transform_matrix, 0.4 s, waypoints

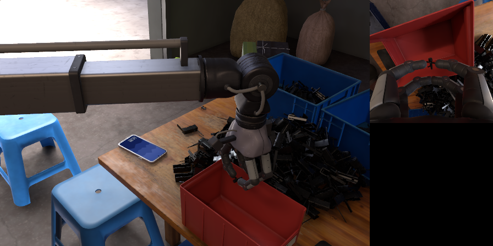R 566 655 653, 0 0 -100, -97 25 0, 14, tips 18 -16 131, 18 15 131, -18 6 130, -18 -6 130. Camera 910 156 1185, -61 57 -55, 68 73 0
matrix: -0.251 -0.968 -0.003 0.566 -0.968 0.251 0.003 0.655 -0.003 0.004 -1.000 0.653; gripper: 0.014; thumb: 0.018 -0.016 0.131; index: 0.018 0.015 0.131; middle: -0.018 0.006 0.130; ring: -0.018 -0.006 0.130

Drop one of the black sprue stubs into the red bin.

matrix: -0.252 -0.968 0.002 0.582 -0.968 0.252 0.002 0.651 -0.003 -0.001 -1.000 0.653; gripper: 0.000; thumb: 0.018 -0.012 0.128; index: 0.018 0.009 0.127; middle: -0.018 0.000 0.127; ring: -0.018 -0.001 0.127
